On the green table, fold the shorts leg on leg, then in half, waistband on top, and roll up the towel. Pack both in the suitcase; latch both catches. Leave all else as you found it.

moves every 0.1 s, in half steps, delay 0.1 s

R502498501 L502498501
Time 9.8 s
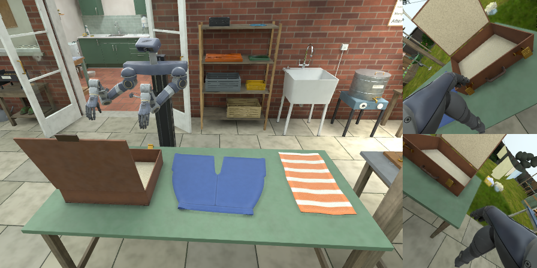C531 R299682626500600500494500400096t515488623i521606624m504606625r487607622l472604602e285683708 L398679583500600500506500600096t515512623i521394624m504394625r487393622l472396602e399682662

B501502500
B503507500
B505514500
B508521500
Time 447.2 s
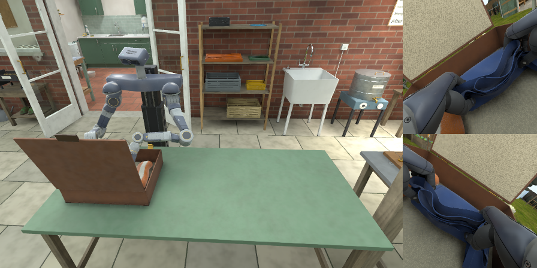C531 R338725507518596479508478403003t516540623i520560626m504557626r488551622l472553609e301709612 L378725504480596482523522595001t516459623i521441626m503443625r487448622l473447609e472691552

R502516500502500500500 L500516500504500499500e500498498
R500516500502500500500t503526488 L500516502t503474488e500498498
R499514502498500500500t501520492i500485495m500492496r500501499l500502500 L505510503498500500500t502481492i499515494m501506497r500499500l500499500
R497508507496500501500t500505498i501494498m500499498r500506500l500506500 L505508505494500501500t500496499i500506498m501501499r500494500l499494500
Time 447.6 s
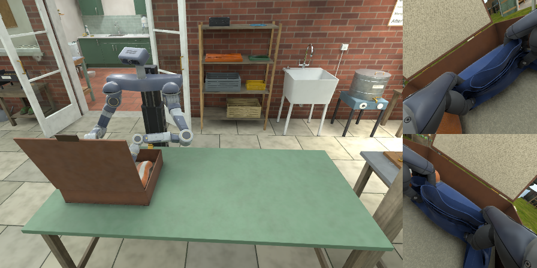C531 R338727507518596480508478403003t516540623i520560626m504557626r488551622l472553609e302710612 L378728504480597484523521595001t516458623i521441626m503443625r487448622l473447609e472691552

R499506506t499495501i501499499m500502499r500507500l500507500 L506508507498500500500t499507501i500500499m501498500r501493499l501494500
R501506506504500501500t498492501i501501499m500504499r500508500l500506500 L504506507504500499500t499509502i500499500m501497500r501493499l500494500
R499504506506502501500t498490502i500503500m500506500r500508500l500507500 L503506505506498499500t498511501i500496499m500495499r500493500l500493500
R499502506506500501500t498491501i500504500m500506500l500506500 L501502506504500499500t498509501i500496500m500495500
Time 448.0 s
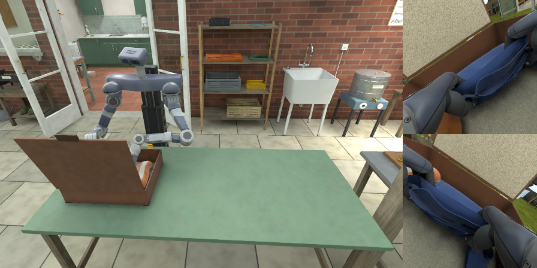C531 R338728508518596480508479403011t516534624i521561625m504560625r488559622l472560609e303711614 L378729505479596484523521595011t516466624i521440626m504440625r488441621l473440609e473692553

R500500508t499491500i500506500m500507500r500506500l500507500 L502500508504500499500t499510500i500493500m500493500r500494500l500493500
R500500508504500499500t499493499i500505500m500506500 L502498508504500499500i500493500m500494500l500495500
R502500508504500499500t500495499i500507500m500508500r500505500l500505500 L502498508504500499500t500503500i500492500m500492500r500494500l500494500
R501500506504500501500t501498500i500507500m500508500r500505500l500505500 L501500506504500499500i500492500m500493500r500495500l500495500
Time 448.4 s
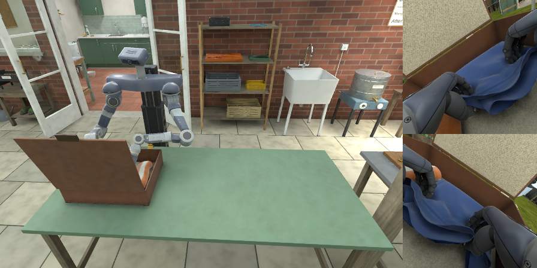C531 R337729509518597484508482402028t514524624i521567625m504567625r488566622l472568609e303710613 L379729506480597487523518596028t514476625i521433625m504433625r488435621l473432609e473692553

R499500506504500501500t501499500i500508499m500508500r500505500l500505500e488494494 L501500506t501501500i500492500m500496501r500495500l500495500
R499500506504500499500t501497500i500509499m500509500r500506500l500506500 L504498507504500501500t501503499i500492499m500498500r500495500l500495500
R500500508504500499500i500507500l500505500 L504498507t500504499i500494499m500499500r500495500l500495500
R502498508504500499500t500495500i499508500m500507500r500506500l500506500 L501498506504500499500t500505500i500497500m500497500r500495500l500495500
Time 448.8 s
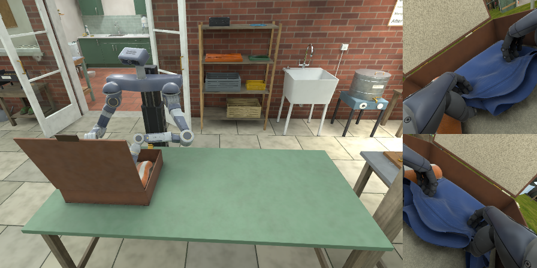C531 R337729511518597487508485401040t515521624i521576624m504577624r488572622l472574609e301709613 L379729508480597490523515596037t515478624i521423625m504427625r488428621l473426609e473692553

R502498508504500499500i499505501m500505501 L502500508504500499500t500504500i500500501m500496500r500496500l500496500
R501500506t500495500i499506500m500505500r500505500l500505500 L502500508t500506500i500499501m500493500r500495500l500495500
R499500506502500501500i500504501m500502501 L502500508502500500500m500495500r500496500
R500500508t500495500i500505500m500503500r500505500l500505500 L504500507t500505500i500498500m500495500r500496500l500496500
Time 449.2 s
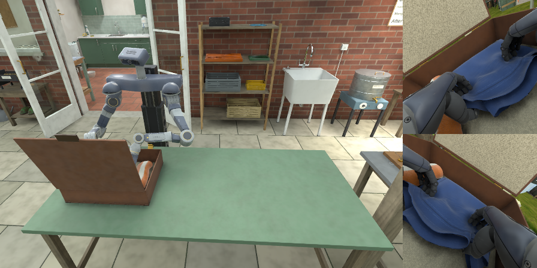C531 R337729512519598489508487401051t515516624i520583625m504583625r487578622l472580609e301709613 L379729509480598492523513597047t515483624i521421625m504421625r488422621l473420609e473692553

R500498508502500500500m500500501 L502500508502500500500t500504500i500497500m500496500r500496500l500496500
R502500508t500494500i501505500m500501500r500505500l500504500 L502500508t500504500i500496500m500496500r500496500l500496500
R502500508l500503500 L502498508t500504500i500495500m500496500r500495500l500496500
R500500508502500500500t500495500i501505500m500502500r500505500l500505500 L502500508502500500500t500504500i500495500m500496500r500496500l500496500
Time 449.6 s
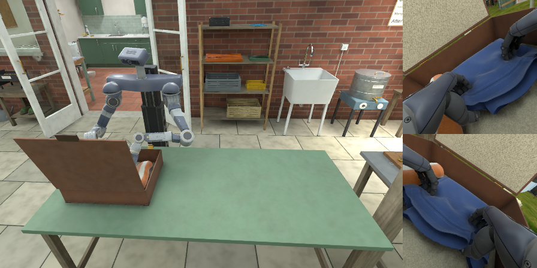C531 R337729513519598490508489401060t515511624i521587625m504585625r487583622l472585609e301709613 L379729510481598493523512597057t515488624i521417625m504417625r488418621l473415609e473692553

R500498508t500496500m500502500l500503500 L502500508t500505500i500494500m500497500r500495500l500496500
R499498506t500496500i500504500m500504500r500505500l501501500 L502500508i500495500m500498500e503494497
R502500508t500496500i500503500m500504500r500504500l500503499 L504500507502500501500t500505500i500494499m500496500r500495500l500497499
R502500508502500501500t500496500i500503500m500504500r500504500l500504499 L503498505i500495499m500496500l500497499
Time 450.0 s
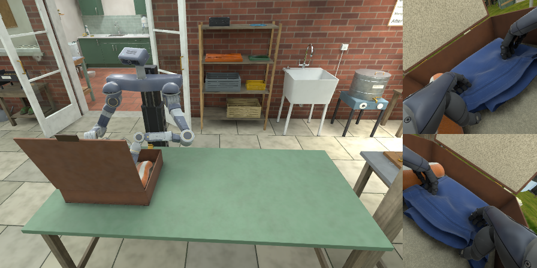C531 R337729515519598491508489401069t515506624i521592625m504588625r487588622l473589609e301709614 L380729512481598494523511597067t515493624i521410625m504412625r487412621l473411609e473692553

R500500508t500495500i500504500m500504500r500504500l500505498 L502500508t500505500i500494499m500493500r500495500l500495498
R500500508i500504500m500504500r500504500l500504499 L502500508i500498500
R502500508502500500500t500495500i500505500m500504500r500504500l500505498 L502500508502500500500t500505500i500498501m500493500r500495500l500495498
R502498508t500496500m500504500r500504500 L502498508i500500501r500497500
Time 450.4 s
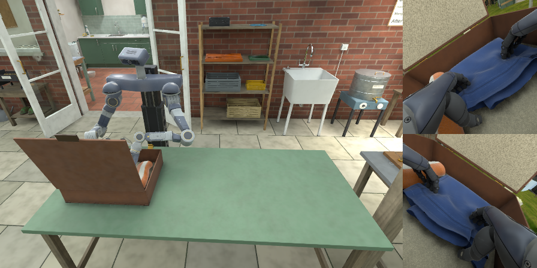C531 R337729516518598492508491401079t515501624i521597625m504593625r487593622l473593608e302710615 L380729513480598495522510597078t515498624i521405625m504406625r487407621l473408608e474692554

R500498508t500495500i499504499m500504500r500504500l500504498 L502498508t500505500i500498501m500493500r500495500l499494497
L504500507i500498500
R501500504 Lm500499500
Ri500500501 Lm500503500
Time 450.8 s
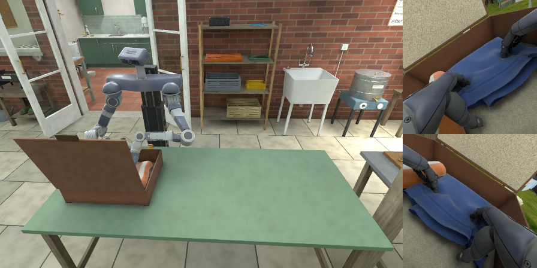C531 R337729517518598493508491401088t514496624i520601624m504597625r487598622l473596606e302710616 L380729514480598495522509597088t514504624i521402625m504399625r487402621l473405607e474692554

Ri500497501
Ri501496501
hold
Ri501498500
R500492502i500498500 L500492502m500502500
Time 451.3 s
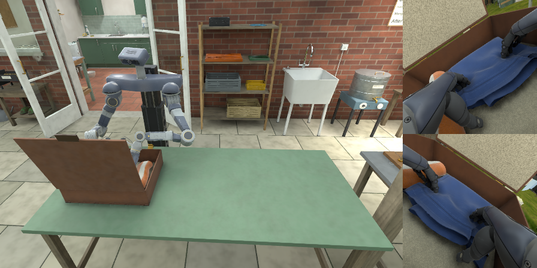C531 R337729517519598493508491401087t514496624i521598625m504598625r487598622l473596607e302710616 L380729514480598496523509597087t514504624i521402625m504401625r487402621l473405607e474692554

R503482503 L500484502i500501500
R503470503 L500470502
R504458501t501501500m500499500l499502499 L500456502i500501500r500501500l499497499
R504450501e471478472 L500450502e495476479
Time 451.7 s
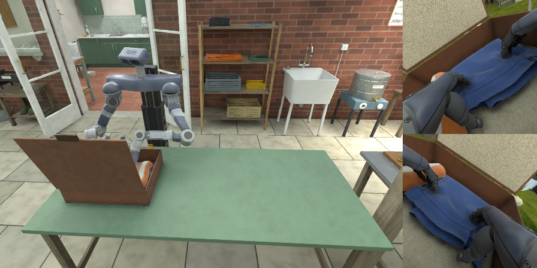C531 R337725518518598493508491401087t514496624i521597625m504598625r487598622l473596607e300709615 L380726514480598496522509597086t514504624i521402625m504403625r487402621l473405607e474691553

R502446501t500502500i500498500l499501500 L502448501t501498500i500502500m500502500r500502500l500499500
R503440497t500504501i500497501m500499500r500498500l499500500 L504440501t501495501i500503501r500502500l500501501
R504430493t500502500i500499500r500501500 L509430502t500498500i500502500m500501500r500501500l500501500
R505420486t500503500i500499500r500496500 L515420501t500496500i500503500m500501500r500503500l500502501e501460477
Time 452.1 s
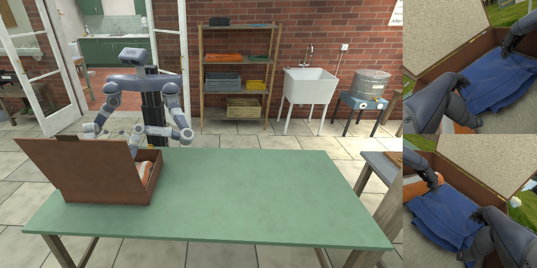C531 R337714517518598493508491401083t515498624i521595625m504597625r487597622l472596607e294704608 L381714514480598496522509597083t515502624i521404625m504404625r487404621l472403606e473686549

R506414482t500510501i500495500m500498500r500495500l500498501 L518414500t500500499i500499500m500501500r500501500l500501501e502452475
R505418478t500503500i500497500m500495500r500497500 L519416502t500497500i500501500m500502500r500504500l500501500e503456479
R506422480t500504500m500499500r500495500l500497501 L519422502t500489501i500506501m500505500r500505500l500502501e502460483
R505438485t500510500i500495500m500497500 L515438501t500496500i500504500m500505500
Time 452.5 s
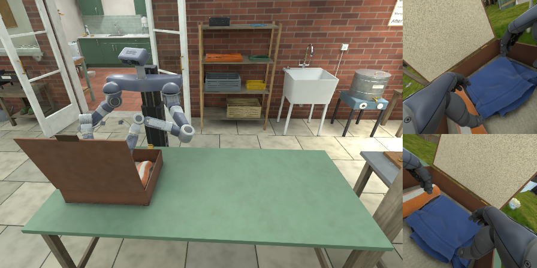C531 R338695513518598493508491401073t515505625i521591626m504594625r487593622l472594607e287692594 L384696514480598495522509597079t515499624i521405626m504405625r487406621l473407608e474677544

R504456489t500500499i500498500m500496500 L511458502t500499500i500503500
R503476495t500507500i500495500 L507478503t500493500i500502500m500502500
R502492500t500494500i500501500 Lt500502500i500501500
Rt500496500 L502498501t500502500
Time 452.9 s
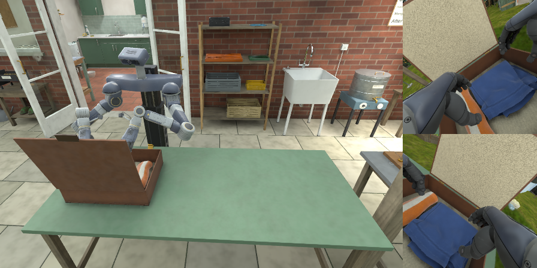C531 R339685510518598493508491401066t515508625i521588626m504590625r487590622l472592608e286685586 L386686514480598496523509597068t515494624i521410626m504410625r487410621l473408608e474672542

hold
hold
hold
R500496502 L500498502
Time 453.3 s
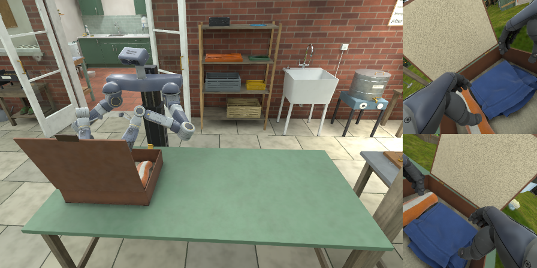C531 R339685510518598493508491401070t515504625i521589626m504589625r487590622l472592608e286685586 L387685514480598496523509597069t515495625i521411626m504411625r487410621l473408608e474672542

R500488502e496484499 L500488502e500486498
R500474502e498470500 L500472502e500470498
R501458504e500460498 L500458502e500460500
R503448503e501452494 L501450504e498456499
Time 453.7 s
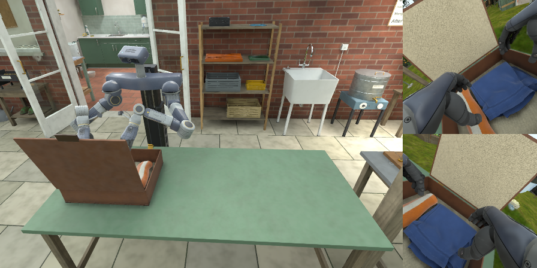C531 R339681510519598493508491401070t515504625i521589626m504589625r487590622l472592608e285681586 L386681514480598496522509597069t515495625i521411626m504411625r487410621l473408608e474668541

R502450501e501454494 L503452503e498456499
R500456502e501458496 L502456501e500458498
R500464502e500464500 L502462500e500464500
R502464501e502464500 L500464502e498466500
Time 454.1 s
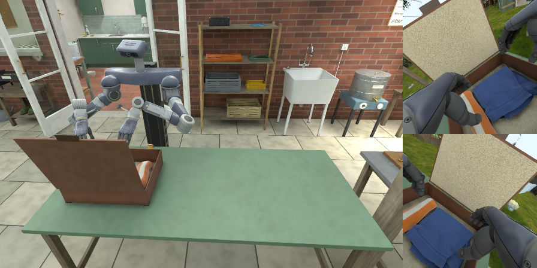C531 R339671510518598493508491401070t515504625i521589626m504589625r487590622l472592608e285671585 L386671514480598496523509597070t515495625i521411626m504411625r487410621l473408608e474658541

R502460501e501460498 L501460504e498462500
R500458502e501460498 L503460503e500460500
R501464504e502464501 L502464501e500464502
R503478503e503472505 L502476501e503472503
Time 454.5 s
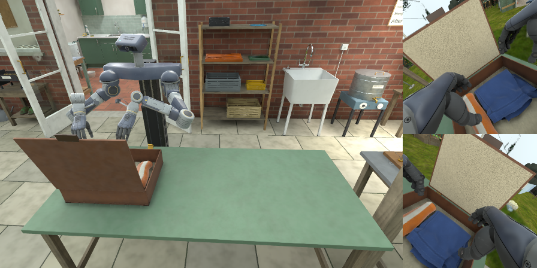C531 R339662510518598493508491401070t515504625i521589626m504589625r487590622l472592608e285663585 L386662514481598496522509597070t515495625i521411626m504411625r487410621l473408608e474650541

R502492501e503486503
hold
R500498502
hold
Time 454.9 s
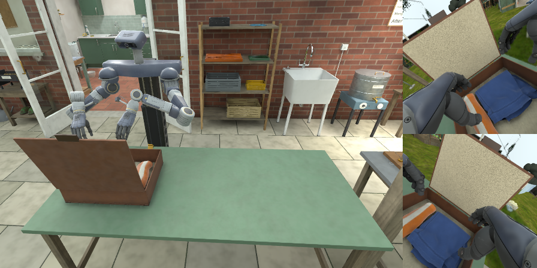C531 R339660510518598493508491401070t515504625i521589626m504589625r487590622l472592608e285659587 L387661514480598496522509597070t515495625i521411626m504411625r487410621l473408608e474646542

hold
R504490499 L505498503i500498500r500501500l500502501
R506482492498500500500 L513498501t500495500i500501500m500502500r500503500l500503501
R512470483494502501500 L525500500498502499500t500498500m500503500
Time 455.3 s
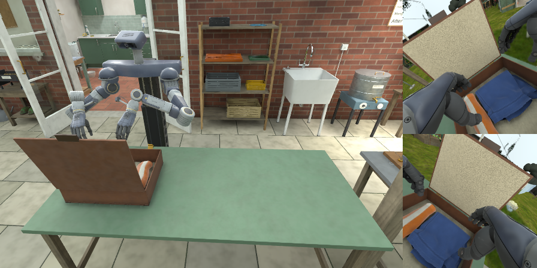C531 R339659509518598493508491401070t515504625i521589626m504589625r487590622l472592608e285659586 L387661514481598496523509597070t515495625i521410626m504411625r488411621l473409609e474646542

R516458474493502504500 L535500500493504497500t500495500i500501500m500501500r500503500l500502500
R521446466493502504500 L545500500491504498500t501486499i500507500m500504500
R523436460490504502500 L553500498491502498500t500498500i500503500r500502500l500502500
R525430455489504505500 L559500499491502498500i500503499e554512539
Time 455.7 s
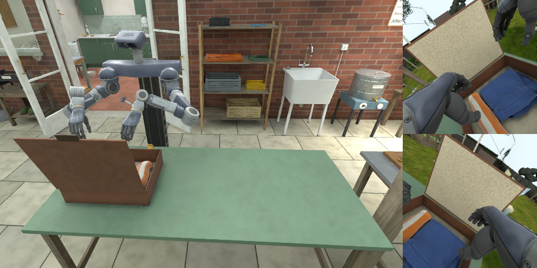C531 R343649502516598487507486401070t515504625i521589626m504589625r487590622l472592608e286652578 L395661513482598491525513596056t516486624i521415626m504414625r488414621l473412609e481648546

R526426451487502505500 L565502497489504498500t499504500i500502499m500502500r500503500l500503500e561512550
R529424446487502505500e521438450 L569502498489506496500i500502500r500502500l500502500
R530422444486504503500e529438450 L573502497489506496500t500499500i500502500m500502500r500503500l500502500
R530422442486504503500e534440453 L575502497487504497500t500496500i500503500
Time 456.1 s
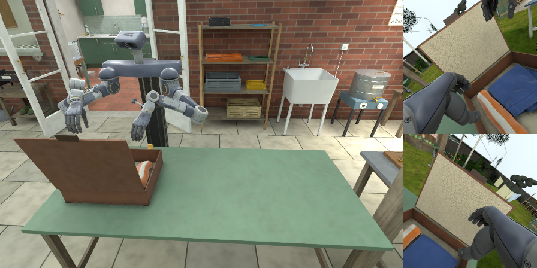C531 R348633490512597478505477403070t515504625i521589626m504589625r487590622l472592608e290639566 L410661512484597484529520594057t515489624i521417625m504417625r488416621l473415609e494651557

R530426442487504505500e539440456 L577502496487504497500t500498500m500503500r500503500l500502500
R528432442489502505500e540444462 L577502496487506497500t500494500i500503500m500501500
R526440443490502502500 L577502496487506497500t500499500m500503500r500503500l500503500
R522448446490502502500 L575502497487504497500t500496500i500503500m500501500
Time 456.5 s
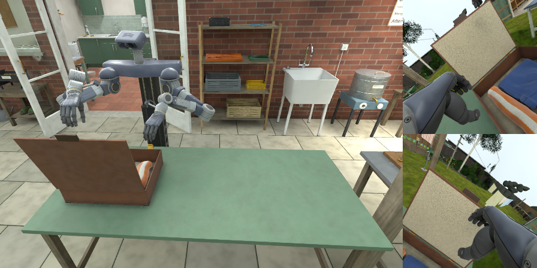C531 R355617476509595470504470405070t515504625i521589626m504589625r487590622l472592608e299625556 L428662510485596475533529590050t515485624i521420625m504419625r488419621l473417609e506657575

R519458450492502502500i500501500l500499501 L571502498487504497500t500499500m500503500r500502500l500503500
R517466451494500499500t500505500i500498500m500499500 L566502499489506496500t500497500m500501500
R517470451494500499500t500501500i500499500r500499500 L561502498489504496500t500492499i500504500m500502500r500502500l500502500e510504568
R517474451t500504500 L555502498489504496500t500499500i500501500r500502500
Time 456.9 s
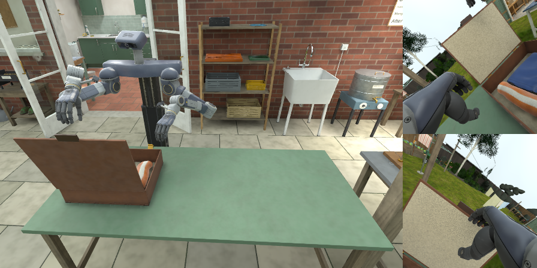C531 R359609465508594466504466406069t515505625i521589626m504589625r487590622l472592608e308618551 L442663509486593467536536586046t515483624i521423625m504421625r488421621l473420609e510661595

R517476449496500501500t500499500m500499500l500499500 L547504499491504498500t500494499i500504500m500503500r500503500l500502500
R515480449494500501500 L537502500493504497500t500501500i501500500m500501500
R514484454t500499500i500501500r500499500l500499500 L529502499493502497500t500495500i500503500m500501500r500502500l500503500
R508488457t500505500i500499500m500499500 L519502502496502499500t500502500i500500501m500503500
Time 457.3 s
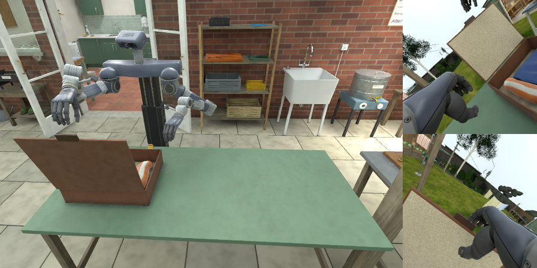C531 R364603451507593463504463407067t515507625i521588626m504588625r487589622l472590609e318612547 L453663508487591460540542582038t515478624i521426625m504423625r488424621l473422609e511662606

R504492462t500501500i500498500m500498500r500498500l500498501 L511500504498502499500t500499500i500502500m500501500r500502500
R502498465498500499500t500503500i500498500 L507500503498502499500t500503500i500501500m500503500
R500504465t500508500i500495500m500496500r500497500l500497500 L505500503496502499500m499500500l500501500
R499506469t500501500i500500499m500499500 L505500503t500497500i500503500m500501500
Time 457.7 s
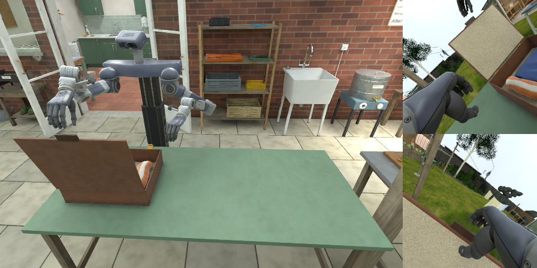C531 R365603442508593463504463407062t515509625i521587626m504586625r487587622l472588609e328607545 L456664508487590458541543580037t515478624i521427625m504426625r488426621l473424609e510663610

R498508474t500506500i500497500m500498500r500497500l500498500 L505500503498500500500t500499500i500501500m500502500r500501500l500502500
R497510480t500497500 L504502501498502500500t500497500i500502500m500501500
R497512488t500499500i500497500m500497500r500497500l500498500 L502500501498502499500t500501500i500499500m500502500r500502500
R499514494t500502500i500497500m500498500 L503500503498500499500t500498500i500502500m500501500
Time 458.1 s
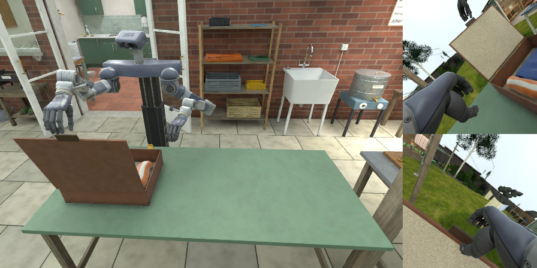C531 R365605436508592463504462407056t515513625i521583626m504584625r488584622l472586609e335605544 L458664508486589457542545579034t515477624i521429625m504427625r488427621l473426609e509664612

R497518497t500501500i500497500m500497500r500497500l500498500 L503500503t500501500i500501500m500499500l500501500
R496522499t500505500i500497500l500498500 L501500504498502500500t500497500i500503500m500501500
R496524499t500501500m500497500r500497500l500497500 L500500502t500500501i499500500m500502500r500501500l500502500
R496524501t500505500i500497500 L500500502498500499500t500497500i500502500m500501500
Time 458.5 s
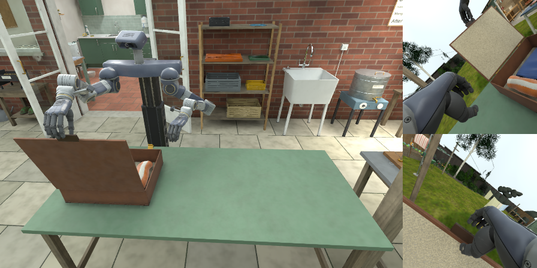C531 R365609434508592462504462408052t515514625i521580625m504581626r488581622l472583609e335607544 L458665508486589456543546578033t515477624i521431625m504427625r488428621l473426609e509665613

R496520501t500501500m500497500r500497500l500498500 L500500502498500499500t499500500i500499500m500502500r500502500
R497516503t500504500i500497500m500499500 Lt499500500
R499508502t500499500i500499500m500498500l500499500 Lt500501500i500499500
R499504502 Lm500501500
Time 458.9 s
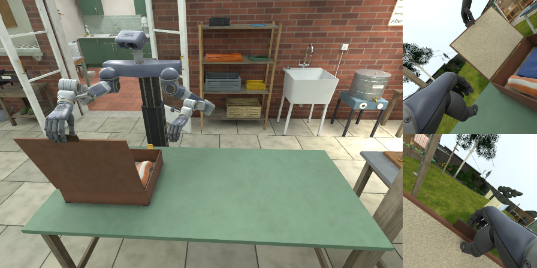C531 R365614434508592462504462408046t515517625i521577625m504578626r488578622l472581609e334611543 L459665508486588455543546577030t515475624i521431625m504430625r488430621l473428609e508665614

hold
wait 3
R497498505
R494500508 L497498505
hold
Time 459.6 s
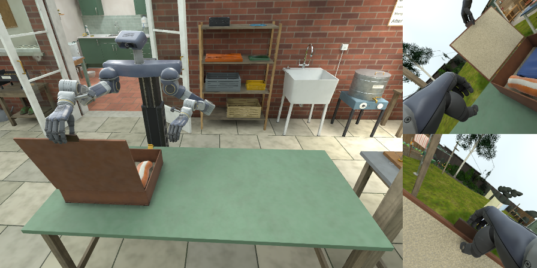C531 R365614434508592462504462408046t515516625i521577625m504577626r488578622l472580609e334611543 L459665508487588455543546577030t515476624i521430625m504431625r488430621l473428609e508665614

hold
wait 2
Rt500502500i500498500m500498500r500498500l500497500
Rt500505499
Rt500502500m500498500l500498500
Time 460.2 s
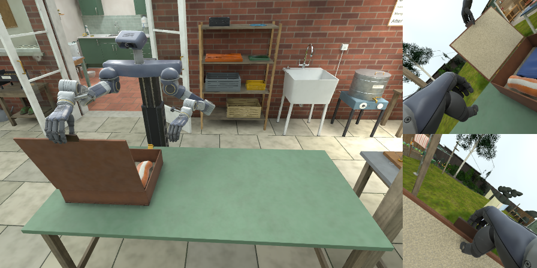C531 R364614434508592462504462408044t515517625i521576625m504576625r488577622l472579609e333612543 L459665508487588455543546577030t515476624i521430625m504431625r488430621l473428609e508665614

hold
Rt500502500i500497500m500497500r500497500l500497500
Rt500504500m500498500
Rt500502500m500498500l500498500
Rt500505499i500497499m500498499
Rt500502500i500497500m500497500r500497500l500498500
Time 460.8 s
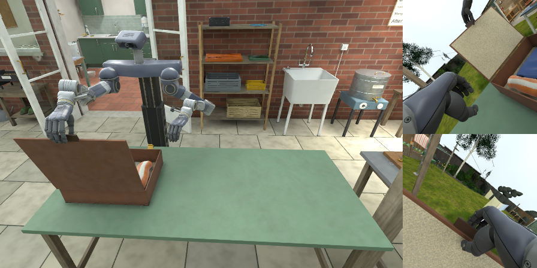C531 R364614434508592462504462408033t515523624i521571625m504572625r488573622l472575609e333611543 L459665508487588455543546577030t515476624i521430625m504431625r488430621l473428609e508665614

Rt500504500i500498500m500499500
Rt500500501m500498500l500498500
Rt500505499i500498500
Rt500502500i500497500m500497500r500497500l500497500
R497498507t500504499i500499500m500499500r500494500l500494500e496494501
R498498509t500507499i500498500m500499500
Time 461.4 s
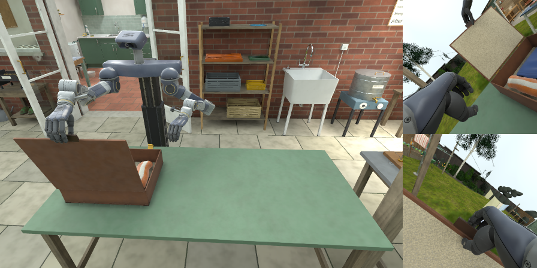C531 R364614434508592462504462408028t515526624i521568625m504570625r488570622l472572609e333611543 L459665508487588455543546577030t515476624i521430625m504431625r488430621l473428609e508665614

R499496513t500508498i500497499m500499499r500500499l500499500
R500496518t500507498m500498499r500498500l500498500
R499496521t500495501i500501500m500499500r500503500l500502500
R499496521
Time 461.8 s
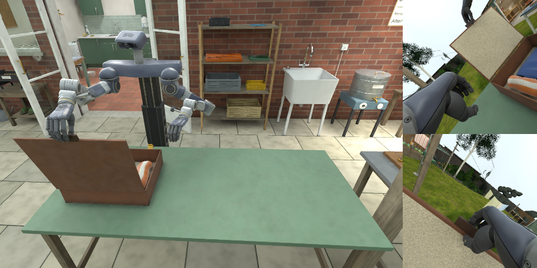C531 R365614436508592462504462408019t516533623i521566625m504568624r488566622l472568609e330612544 L459665508487588455543546577030t515476624i521430625m504431625r488430621l473428609e508665614

R499496521i500502501
R498496517
R499496513
Ri500499500
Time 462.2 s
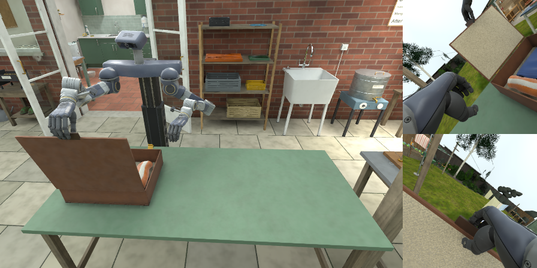C531 R365613439508592462504462408027t515527624i521569626m504568625r488568622l472570609e326613544 L459665508487588455543546577030t515476624i521430625m504431625r488430621l473428609e508665614

Ri500498500
hold
hold
B492500500
Ri501498500 B479500500
